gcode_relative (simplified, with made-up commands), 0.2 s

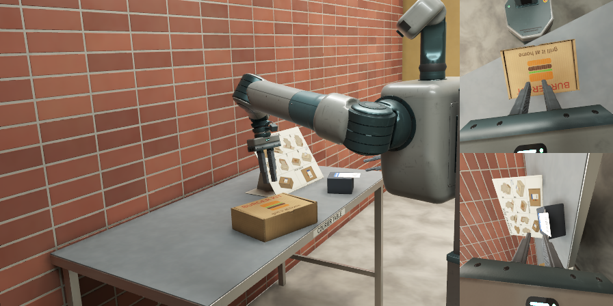R 661 -547 129, 82 52 -24, -35 13 -93, 30. L 687 15 175, -18 0 -98, 0 100 0, 30. Base. Camera -590 1128 624, 79 -58 -20, -60 -80 -6

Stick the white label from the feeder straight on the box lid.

T1 G91 G1 X2.3 Y-10.5 Z0.5 A-7.6 B-3.2 C3.4 S29.9
